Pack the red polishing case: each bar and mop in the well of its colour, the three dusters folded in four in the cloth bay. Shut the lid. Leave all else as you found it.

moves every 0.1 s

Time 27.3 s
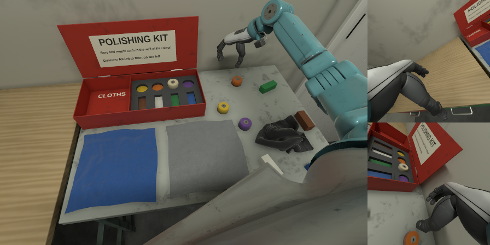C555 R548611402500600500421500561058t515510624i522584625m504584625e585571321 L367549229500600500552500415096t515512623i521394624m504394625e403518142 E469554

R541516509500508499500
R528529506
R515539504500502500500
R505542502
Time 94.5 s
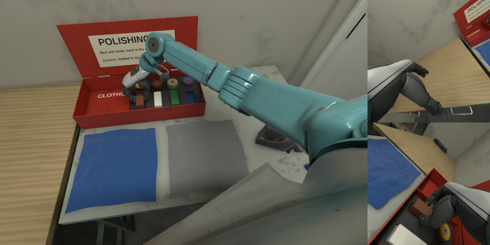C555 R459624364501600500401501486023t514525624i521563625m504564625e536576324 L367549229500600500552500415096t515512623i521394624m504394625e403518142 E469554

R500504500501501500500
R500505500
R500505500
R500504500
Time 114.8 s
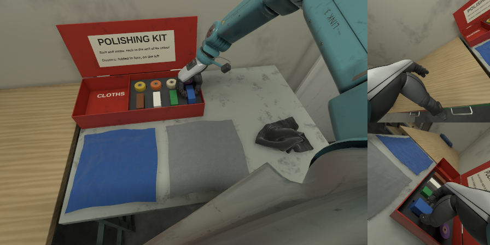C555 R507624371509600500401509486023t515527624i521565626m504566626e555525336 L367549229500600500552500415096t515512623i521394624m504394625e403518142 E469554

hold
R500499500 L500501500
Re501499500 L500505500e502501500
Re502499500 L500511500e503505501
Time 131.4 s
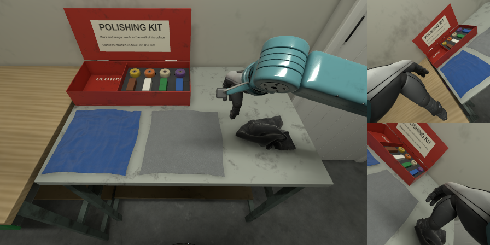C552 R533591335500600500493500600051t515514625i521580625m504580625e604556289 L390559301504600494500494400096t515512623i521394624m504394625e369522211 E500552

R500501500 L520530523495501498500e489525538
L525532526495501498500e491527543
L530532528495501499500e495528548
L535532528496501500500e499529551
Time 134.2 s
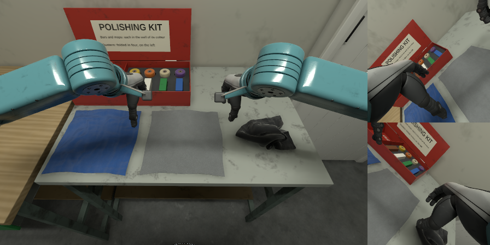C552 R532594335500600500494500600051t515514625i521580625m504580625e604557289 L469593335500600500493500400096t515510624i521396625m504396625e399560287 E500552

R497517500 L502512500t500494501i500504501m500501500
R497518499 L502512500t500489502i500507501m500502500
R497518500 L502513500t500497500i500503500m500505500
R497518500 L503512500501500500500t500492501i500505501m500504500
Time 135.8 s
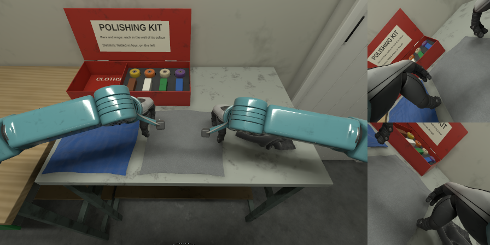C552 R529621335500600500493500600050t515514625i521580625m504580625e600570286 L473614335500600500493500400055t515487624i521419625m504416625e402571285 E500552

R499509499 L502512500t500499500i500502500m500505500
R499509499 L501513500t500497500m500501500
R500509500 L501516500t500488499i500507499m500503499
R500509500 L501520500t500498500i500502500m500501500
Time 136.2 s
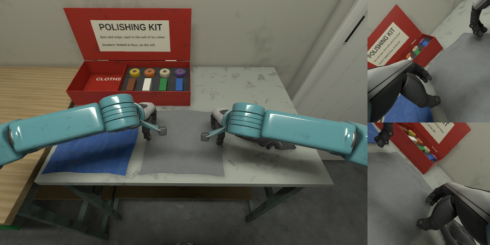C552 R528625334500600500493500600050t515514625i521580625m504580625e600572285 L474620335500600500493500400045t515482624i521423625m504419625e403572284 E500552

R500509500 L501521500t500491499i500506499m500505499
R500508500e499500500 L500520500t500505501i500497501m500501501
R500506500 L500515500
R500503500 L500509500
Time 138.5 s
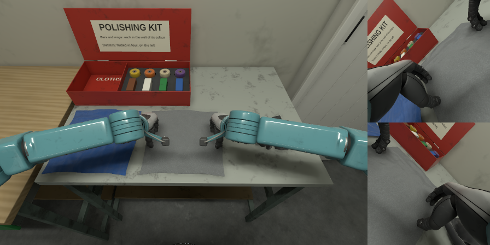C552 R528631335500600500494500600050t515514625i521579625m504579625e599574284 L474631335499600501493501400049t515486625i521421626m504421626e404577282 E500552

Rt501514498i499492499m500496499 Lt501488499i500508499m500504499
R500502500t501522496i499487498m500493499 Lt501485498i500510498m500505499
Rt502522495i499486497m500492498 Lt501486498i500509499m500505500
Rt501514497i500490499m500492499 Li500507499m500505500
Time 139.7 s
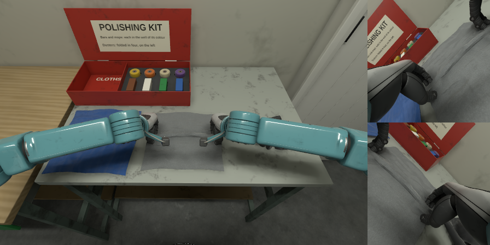C552 R528631335500600500494500600028t515526624i521569625m504569625e599574284 L474631335499600501494500400024t515472623i521434625m504431625e404578282 E500552

Rt500498501i500499501m500499501 Lt500501500
Rt500504500i500498500m500499500 Lt500502501
Rt501511498i500495499m500497499 Li500498501
Rt501516497i499492498m500496499 Lt500502501
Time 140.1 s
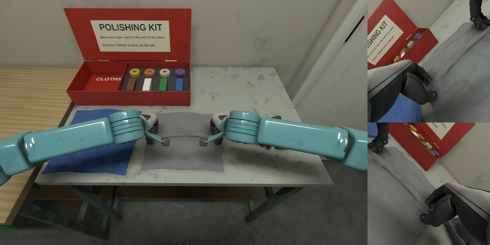C552 R528631335500600500494500600022t515531623i521567625m504568624e599574284 L474631335499600501494500400024t515472624i521434625m504432625e404578282 E500552

Rt501514496i499492498m500496499 Lt500500501i500500501m500502500
Rt501513496i499491498m500495499 Lt500497499i500502499m500501500
Rt501507498i500495499 Lt501488497i500507498m500503499
Rt500500501i500499500m500498500 Lt501483495i500510497m500505499
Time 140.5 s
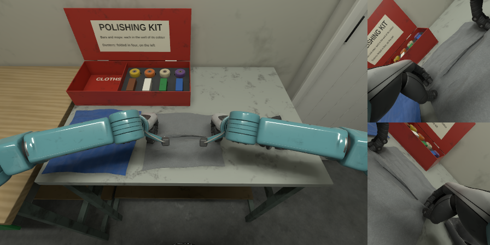C552 R528631335500600500494500600003t516543620i520559623m504563623e599574284 L474631335499600500494500400015t516466623i521438624m504434624e404578282 E500552

Rt500499501m500498500 Lt501485496i500510498m500505499
Lt502483494i499511496m500506498
Rt500502500i500498500m500498500 Lt502485494i499511496m500506498
Rt500507498i500494499m500496500 Lt502485494i499511496m500506499
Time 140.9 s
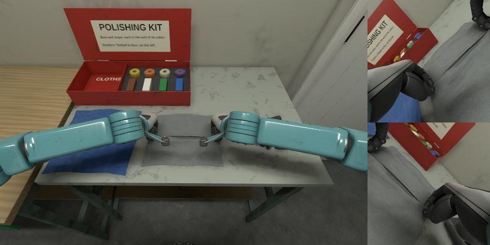C552 R528631335500600500494500600003t516542621i520559624m504561624e599574284 L474631335499600500494500400000t516457621i520443623m504440623e404578282 E500552

Rt501511496i500492498m500495499 Lt502484493i500513495m500505499
R500500500t502520490i500486494m500492497 Lt502481491i500516494m500506498
Rt502521490i499485494m500492497 Lt502480490i500517493m500506498
Lm500506498
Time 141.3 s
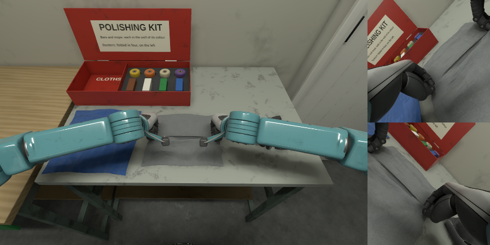C552 R528631335500600500494500600000t516543621i520558624m504558624e599574284 L474631335499600500494500400000t517456621i523443624m504444622e404577282 E500552

Rt502522489i499484493 Lt502479490i498517493m500506498
Ri500483493m500492497 Li497518493
Rt503522489 Lt502480490
Rt503523489 Lt503479490i497519492m501505498
Ri500482493
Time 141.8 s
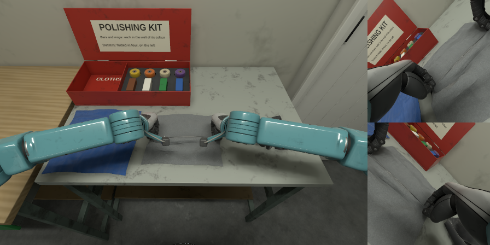C552 R528631335500600500494500600000t516543622i520558624m504558624e599574284 L474631335500600501494500400000t516450619i523448623m504445622e404577282 E500552

Rm501492497 Li497515493m501506498
Rm501491496
Rt503524488i500481492 Lt505483491i501517492
Lm500508497
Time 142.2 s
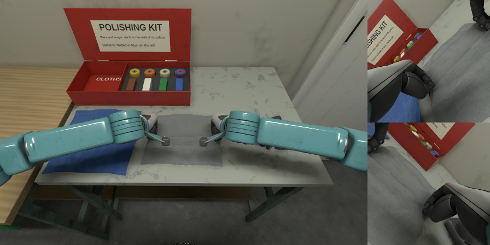C552 R528631335500600500494500600000t516543622i520558625m504557624e599574284 L474631335500600500493500400000t514450619i520447624m505444623e405578282 E500552

hold
hold
hold
hold
R501499500 L500499500m501509496
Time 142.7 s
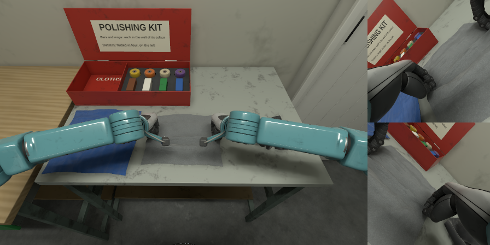C552 R528631335500600500494500600000t516543622i519558624m504557624e599574284 L474631335499600500494500400000t514449619i524450623m504444624e405578282 E500552

R501497500 L500497500t504484492
R500494500m500491496 L500494500
R500491501 L500491500t504483492
R500489501 L500489500t504483491i496514493
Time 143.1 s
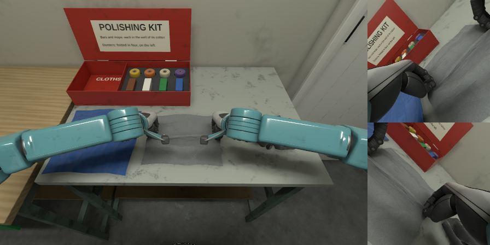C552 R529628335500600500494500600000t516543622i519558625m504557624e599573284 L474628335499600500494500400000t514449619i524450623m505444625e404577282 E500552

R500488500 L500488500
R499488499 L500488500i497515493m500510496
R499488500 L500488500i499516492
R500488500 L500487500m500510495
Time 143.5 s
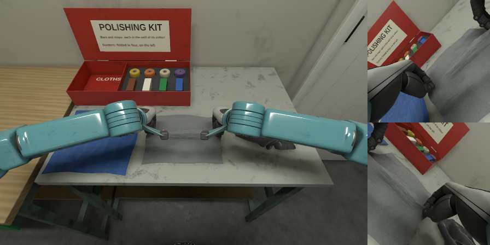C552 R529623335500600500494500600000t516543622i519558625m504557624e600571285 L474623335499600500494500400000t511449620i520452623m504444625e404575283 E500552

R500486499 L500486500t507482490m501510495e498491505
R500482498 L500482499
R500479498e502488504 L500479497
R500477498e502487505 L500477497
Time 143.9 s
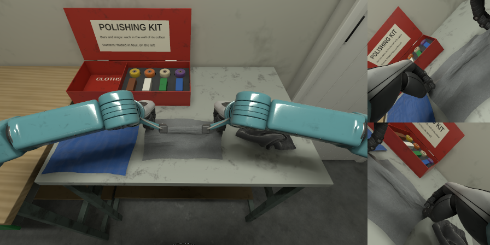C552 R528616334500600500493500600000t516543622i519558625m504557624e600568286 L474616334499600500494500400000t512449620i521453622m505444625e403571285 E500552

R500477497 L500477497
R500477497 L500478497499500500500
R500477497 L501477497
R500477497 L500477497
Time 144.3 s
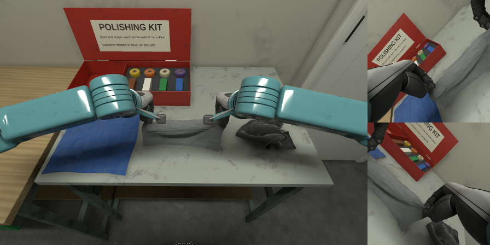C552 R528605333500600500494500600000t516543622i519558625m504557624e601564288 L474606333500600500494500400000t512449620i521453622m505444625e403568287 E500552

R500477497 L500477496
R500478497 L500478497
R500480497 L500480497
R500484498 L501484498
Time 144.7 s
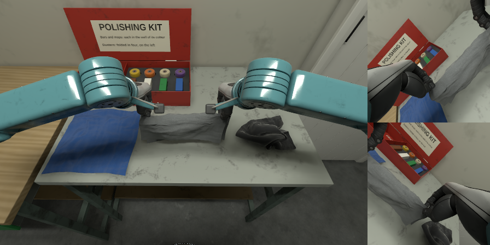C552 R529597331500600500494500600000t516543622i519558625m504557624e601560289 L474597332500600500494500400000t512449620i521453622m505444625e403564288 E500552

R500490499 L501490499
R500496500 L500495500
R500498500
hold
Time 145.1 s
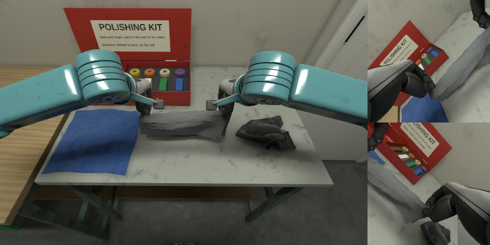C552 R529595331500600500494500600000t516543622i519558625m504557624e601559290 L474595331499600500494500400000t512449620i521453622m505444625e403563289 E500552

R500500500
hold
hold
hold
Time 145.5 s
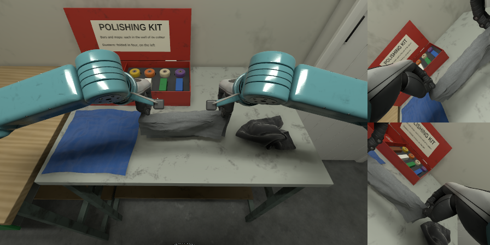C552 R529595331500600500494500600000t516543622i519558625m504557624e601559290 L474595331499600500494500400000t512449620i521453622m505444625e403563289 E500552

hold
hold
hold
hold
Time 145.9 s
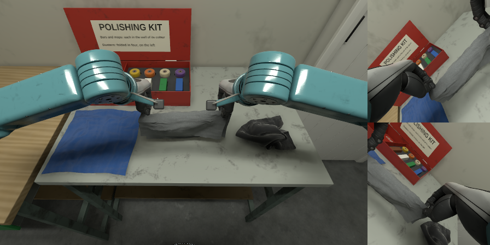C552 R529595331500600500494500600000t516543622i519558625m504557624e601559290 L474595331499600500494500400000t512449620i521453622m505444625e403563289 E500552

hold
hold
hold
hold
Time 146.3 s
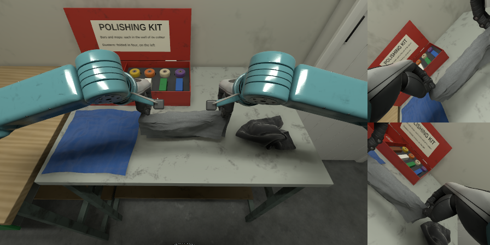C552 R529595331500600500494500600000t516543622i519558625m504557624e601559290 L474595331499600500494500400000t512449620i521453622m505444625e403563289 E500552

hold
hold
R500501498 L500501497
R500502495 L500502494
R500504489e502499498 L500504489e496500497
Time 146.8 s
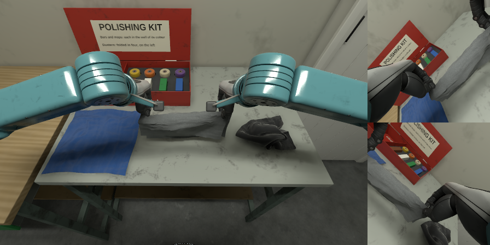C552 R529595330500600500494500600000t516543622i519558625m504557624e601559290 L474595330499600500494500400000t512449620i521453622m505444625e403563289 E500552

R500505485 L500505486500501500500e495501496
R499506483 L499507483e494503495
R499509484 L499509484
R500513490 L500512490
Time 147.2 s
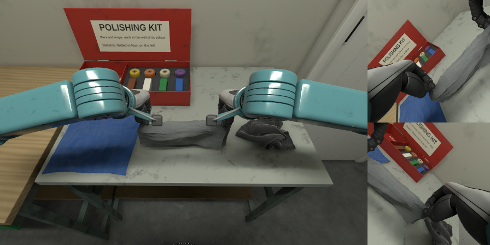C552 R528598324500600500493500600000t516543622i519558625m504557624e602561289 L474598324500600500493500400000t512449620i521453622m505444625e401565287 E500552

R500516497 L500515496500500499500
R500516505 L500516504
R500515510 L499516510500500500500
R500514513 L500514513
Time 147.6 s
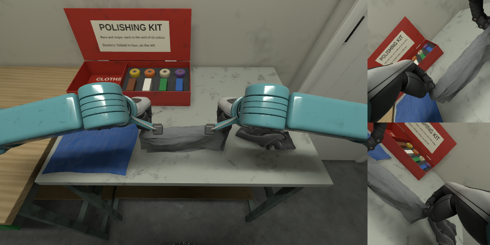C552 R528604325500600500494500600000t516543622i519558625m504557624e602564287 L474604325500600500493500400000t512449620i521453622m505444625e401568285 E500552

R500513514 L501513514
R500512515499500500500 L500512515499500500500
R500511515498500500500 L500512516
R500511516498500500500 L500511516498500500500
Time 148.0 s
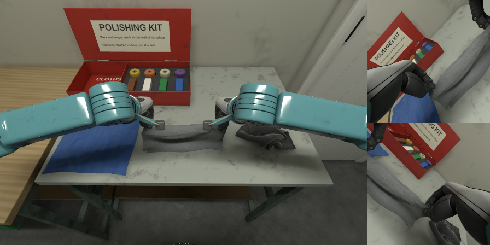C552 R528610331500600498494502600000t516543622i519558625m504557624e601566287 L474610331500600499493499400000t512449620i521453622m505444625e402569286 E500552

R500510517498500500500 L500510516
R500510517 L500509517498500500500
R500510516498500500500 L500510517498500500500
R500510516e495499504 L501510517498500500500
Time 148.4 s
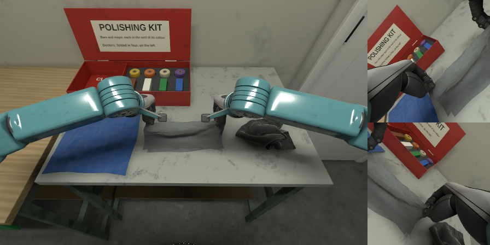C552 R528614338501600495494505600000t516543622i519558625m504557624e599567289 L474614338500600495493495400000t512449620i521453622m505444625e404570287 E500552

R500510517498500500500 L500510516498500500500
R500510517498500500500 L500510516e506498505
R500511516498500500500 L500510516498500500500
R501510516498500500500 L500510517498500500500
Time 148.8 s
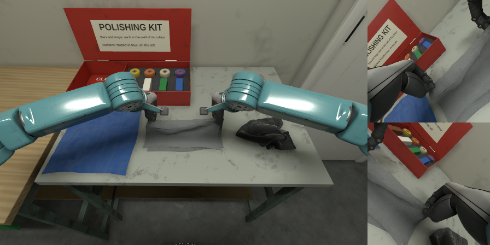C552 R528618345501600492494508599000t516543622i519558625m504557624e596566290 L474618344499600492493492401000t512449620i521453622m505444625e407569289 E500552

R500511516498500500500 L500511517498500500500
R500511516497500500500 L500511516497500500500
R500511516497500500500 L500511516497500500500
R500510516498500500500 L501510516498500500500
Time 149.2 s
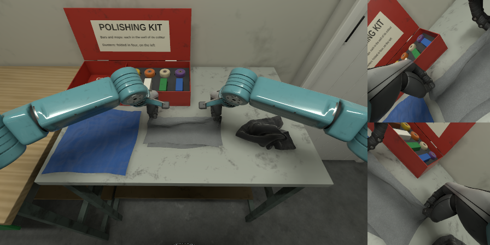C552 R528623351501599488494512599000t516543622i519558625m504557624e591567292 L474623351499599488493488401000t512449620i521453622m505444625e412570291 E500552

R500510516498500500500 L500511516497500500500
R500510516497500500500 L500510516497500500500
R500509515497500500500 L500509515498500501500
R500507512498500500500 L500506512498500501500
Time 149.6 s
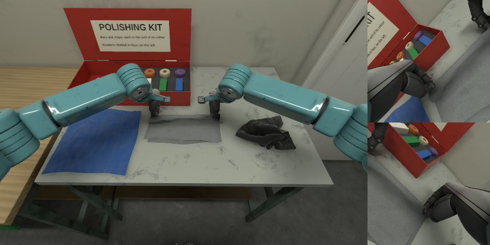C552 R528627357501599484493516598000t516543622i519558625m504557624e586568294 L474627358499599484493484402000t512449620i521453622m505444625e417570293 E500552

R500504507499500500500 L500504507
R501502503 L500502503
hold
hold
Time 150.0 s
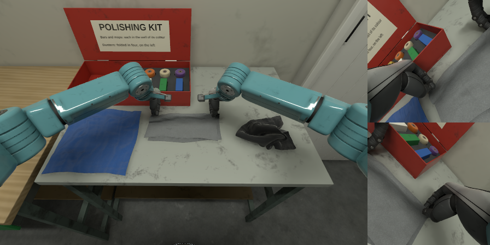C552 R529628359501599483493517598000t516543622i519558625m504557624e584568295 L474628359498599483493483402000t512449620i521453622m505444625e419570294 E500552

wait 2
Rt503521490i501483493m501493497 Lt506485493i499510495m500508496
Rt501507496i501493497m501500499 Lt505501499i500498499m500500498
Rt499489501i501505500m500508501 Lt503519504i500485502m500492500
Rt498483502i500510501m500511501 Lt503525505i499482503m500489501
